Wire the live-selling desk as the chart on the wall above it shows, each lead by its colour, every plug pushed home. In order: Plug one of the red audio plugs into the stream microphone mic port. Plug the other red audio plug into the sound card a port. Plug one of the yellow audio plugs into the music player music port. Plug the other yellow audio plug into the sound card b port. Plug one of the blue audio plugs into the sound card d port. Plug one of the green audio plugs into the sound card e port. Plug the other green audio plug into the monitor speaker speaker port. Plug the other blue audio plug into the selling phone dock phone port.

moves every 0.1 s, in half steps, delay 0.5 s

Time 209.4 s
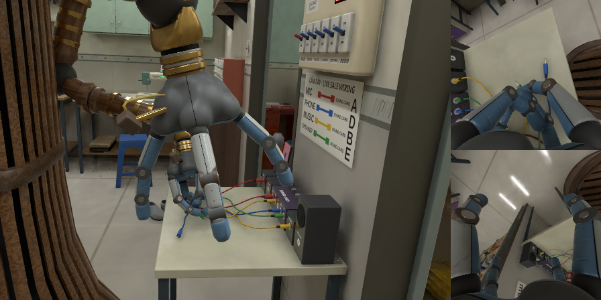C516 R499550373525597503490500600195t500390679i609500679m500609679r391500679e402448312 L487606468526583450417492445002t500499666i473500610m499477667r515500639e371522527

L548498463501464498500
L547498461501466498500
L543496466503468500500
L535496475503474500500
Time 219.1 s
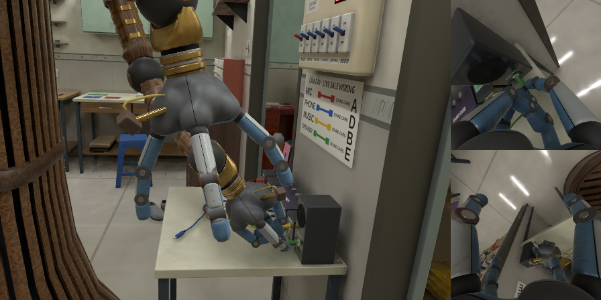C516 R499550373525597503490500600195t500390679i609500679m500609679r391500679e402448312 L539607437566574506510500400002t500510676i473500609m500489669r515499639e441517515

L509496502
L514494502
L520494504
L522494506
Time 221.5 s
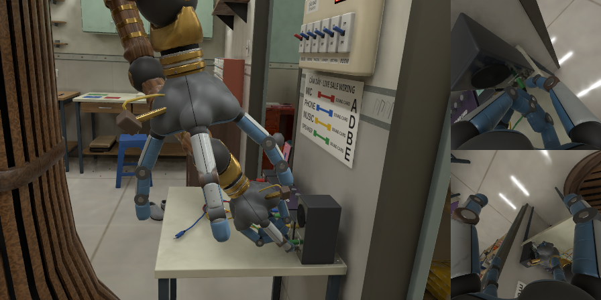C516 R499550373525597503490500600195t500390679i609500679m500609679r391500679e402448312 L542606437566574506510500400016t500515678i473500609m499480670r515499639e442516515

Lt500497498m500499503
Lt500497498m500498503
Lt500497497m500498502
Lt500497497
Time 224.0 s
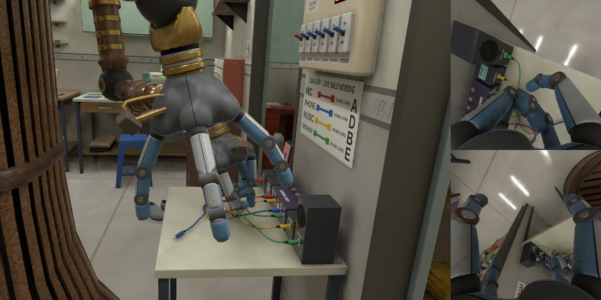C516 R499550373525597503490500600195t500390679i609500679m500609679r391500679e402448312 L517587446542590485466500406021t500514665i473500609m500473678r515499639e415526531

L470500522500538500500t500508498i661500515m500495495
L462500528502548501500t500505499i604500473m500496497
L458498530500552503500i535500478m500498498
L461498530500552503500i510500492r493500494
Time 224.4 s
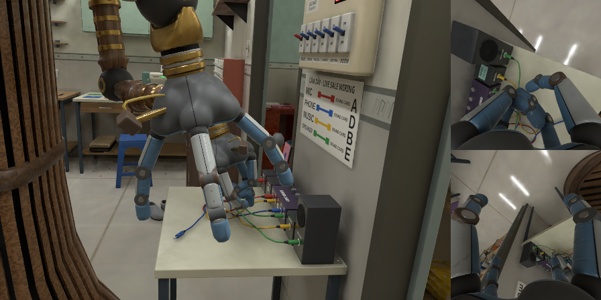C516 R499550373525597503490500600195t500390679i609500679m500609679r391500679e402448312 L516587446541590484463500407011t500515666i486500642m500484669r495499664e413526531

L461500530502554501500
L459500528502554501500
L461500530502552501500
L461500530503554503500
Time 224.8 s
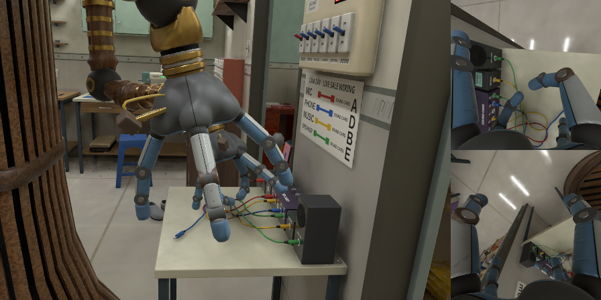C516 R498550373525597503490500600195t500390679i609500679m500609679r391500679e402448312 L510587450534590473437500422021t500520664i641500662m500480663r358500661e405527532

L462498528503554503500
L462498528502552501500
L459500528502554501500
L459500528503554503500
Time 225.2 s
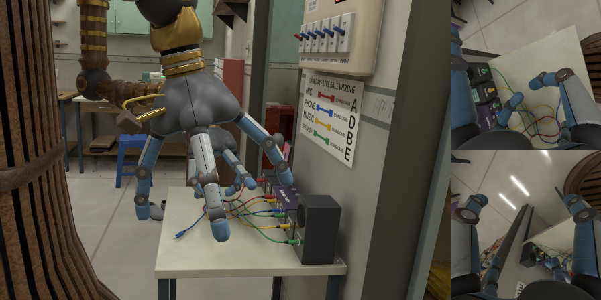C516 R499550373525597503490500600195t500390679i609500679m500609679r391500679e402448312 L501587456520591463411501454022t500521663i646500657m500479663r354500658e396527533

L461500527503554503500
L462500525504552501500
L469500521504542501500
L476500516502530501500
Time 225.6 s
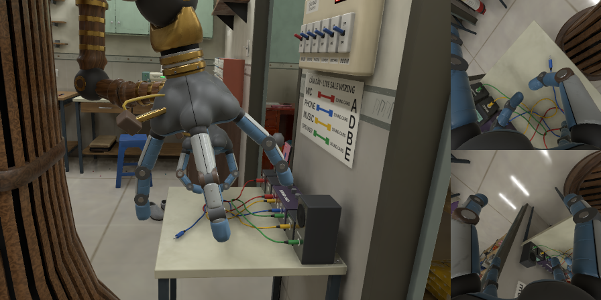C516 R499550373525597503490500600195t500390679i609500679m500609679r391500679e402448312 L490587463501591459400501499022t500521663i646500657m500479663r354500658e394527534

L486500509502516501500
hold
L499498502
hold
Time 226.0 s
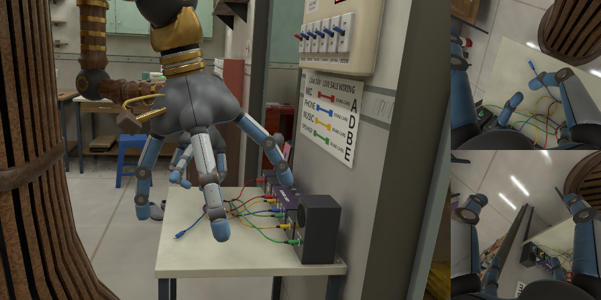C516 R499550373525597503490500600195t500390679i609500679m500609679r391500679e402448312 L483587468488592463406501533022t500521663i646500657m500479663r354500658e395527535

Li504500495r497500497
Li495500504r507500506
Li487500511r513500511
Li487500510r513500510
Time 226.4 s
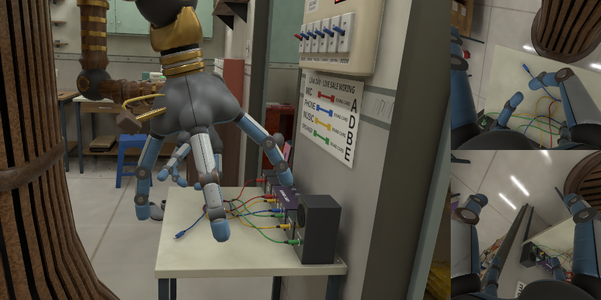C516 R499550373525597503490500600195t500390679i609500679m500609679r391500679e402448312 L480587469484592465410500543022t500521663i646500657m500479663r354500658e396527535

Li486500510r514500510
Li486500509r514500509
Li485500508r515500508
Li485500508r515500508
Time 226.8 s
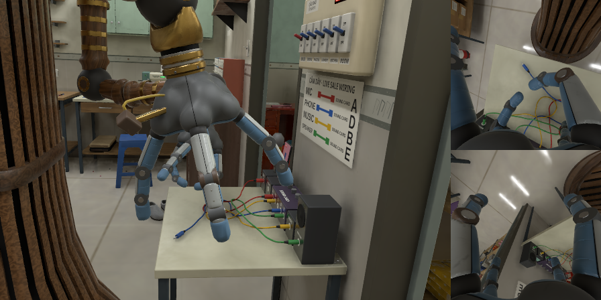C516 R499550373525597503490500600195t500390679i609500679m500609679r391500679e402448312 L480587469484592465410500543022t500521663i645500658m500479663r357500660e396527535

Li485500507r515500507
Li485500506r516500506
Li484500506r516500506
Li484500505r516500505
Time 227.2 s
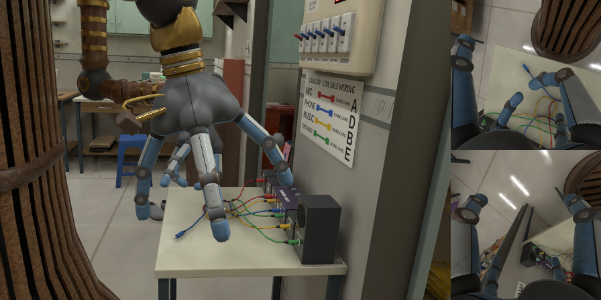C516 R499550373525597503490500600195t500390679i609500679m500609679r391500679e402448312 L480587469484592465410500543022t500521663i627500672m500479663r375500673e396527535

Li484500504r516500504
Li484500503r516500503
L499500502i484500503r516500503
L497502503499500502500i484500502r516500502
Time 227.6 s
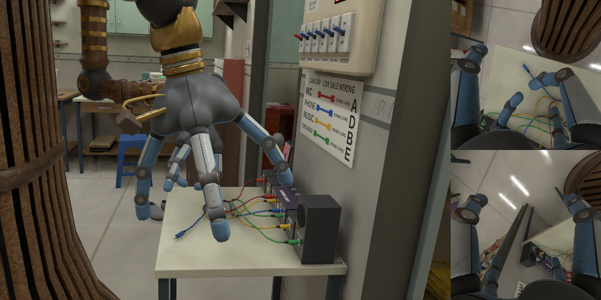C516 R499550373525597503490500600195t500390679i609500679m500609679r391500679e402448312 L480587469484592465410500543022t500521663i607500680m500479663r394500682e396527535

L499504504499500504500i484500501r512500501
L499506504i484500501r508500500
L500508506499500504500i484500500r505500499
L499510507499500507500i484500499r505500499
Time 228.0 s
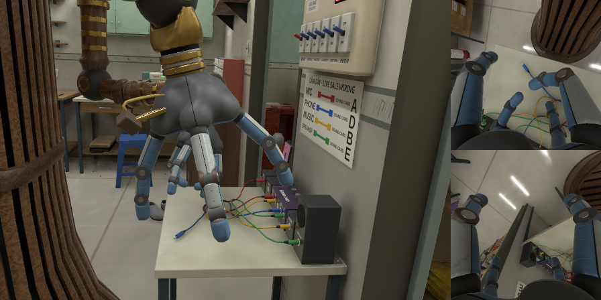C516 R499550373525597503490500600195t500390679i609500679m500609679r391500679e402448312 L481587469484592465410500543022t500520663i585500686m500479663r416500687e396527535

L499512507499500507500i484500498r505500499
L499512507499500507500i484500498r505500499
L499512507499500507500i484500497r505500499
L499510507499500507500i485500496r505500499
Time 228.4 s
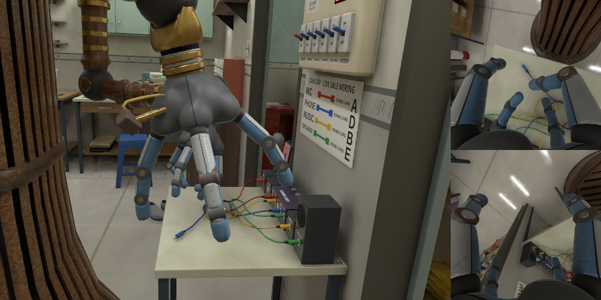C516 R499550373525597503490500600195t500390679i609500679m500609679r391500679e402448312 L480588469481592465410498543022t500521663i568500687m500479663r428500688e397527535

L498508506500500506500i485500496r505500499
L499506504499500504500i485500495r505500498
L499504504i485500494r504500498
L499502504500500503500i486500494r504500498
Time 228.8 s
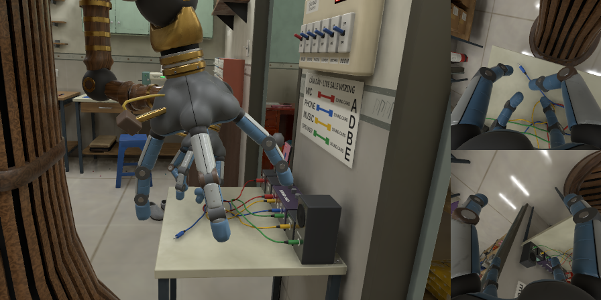C516 R499550373525597503490500600195t500390679i609500679m500609679r391500679e402448312 L481592471475590464410492543022t500521663i546500685m500479663r435500686e401527535

Li486500493r505500498
Li487500493r505500498
Li487500492r505500498
Li487500492r505500498
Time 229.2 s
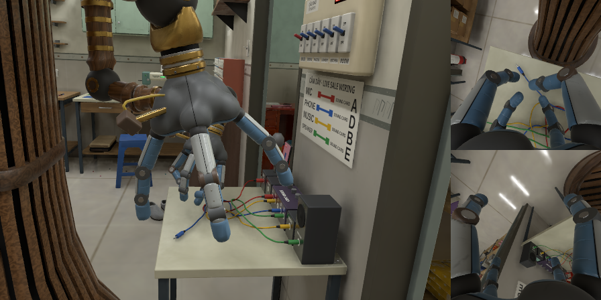C516 R499550373525597503490500600195t500390679i609500679m500609679r391500679e402448312 L480593472472589463410489543022t500521663i529500680m500479663r441500685e403527535

Li488500491r504500498
Li488500491r504500498
L499500502i489500490
Li489500490
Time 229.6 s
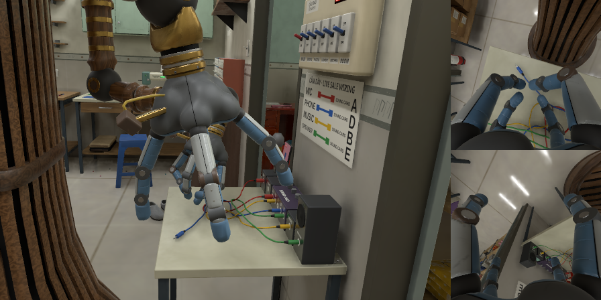C516 R499550373525597503490500600195t500390679i609500679m500609679r391500679e402448312 L481594472471589464410488543022t500521663i512500671m500479663r447500682e404527535

Li490500489
Li490500489
Li491500489
Li492500488
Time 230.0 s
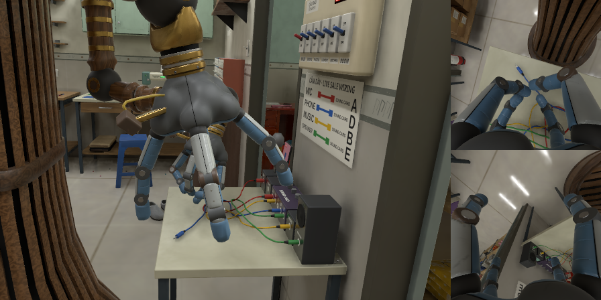C516 R499550373525597503490500600195t500390679i609500679m500609679r391500679e402448312 L480594472471589464410488543022t500521663i497500661m500479663r452500680e404527535

Li492500488r506500501
Li493500488
Li495500489r514500495
Li497500492r514500495
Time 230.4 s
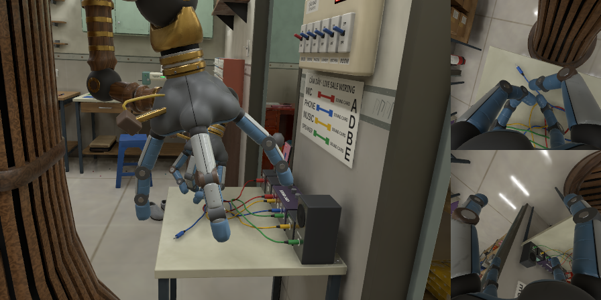C516 R499550373525597503490500600195t500390679i609500679m500609679r391500679e402448312 L481594472471589464410488543022t500521663i483500646m500479663r452500679e404527535

Li499500493r514500495
Li499500494r514500494
Li500500494r513500493
Li500500495r513500493
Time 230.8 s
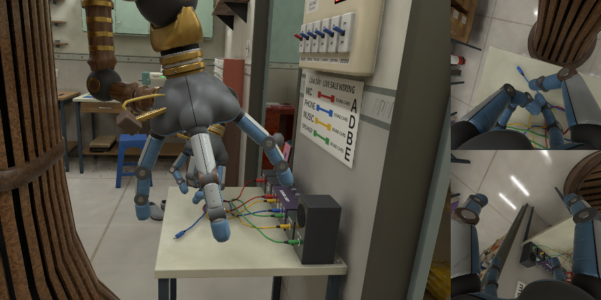C516 R499550373525597503490500600195t500390679i609500679m500609679r391500679e402448312 L481594472471589464410488543022t500521663i475500633m500479663r458500680e404527535

Li500500495r512500492
Li501500495r512500492
Li501500495r512500491
Li501500496r511500491
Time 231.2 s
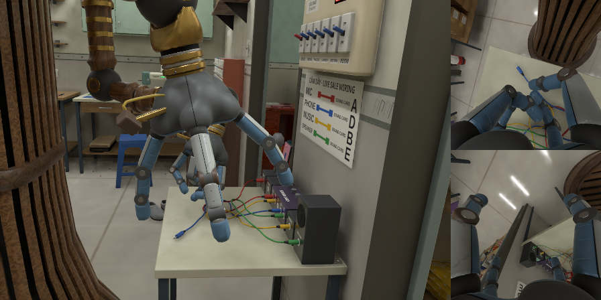C516 R499550373525597503490500600195t500390679i609500679m500609679r391500679e402448312 L481594472471589464410488543022t500521663i473500622m500479663r478500671e404527535

Lr511500490
Lr510500490
Lr509500490
Lr509500489
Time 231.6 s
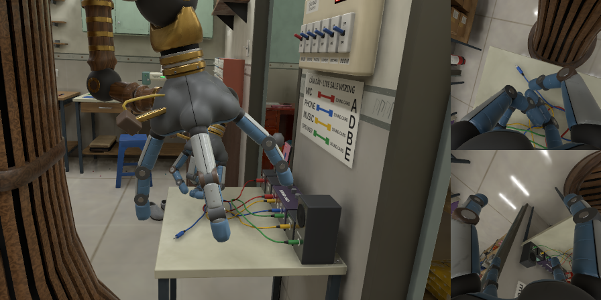C516 R499550373525597503490500600195t500390679i609500679m500609679r391500679e402448312 L481594472471589464410488543022t500521663i474500617m500479663r491500663e404527535

Lr508500489
Lr508500489
L497504497r508500489
L494512492497500500500r507500489
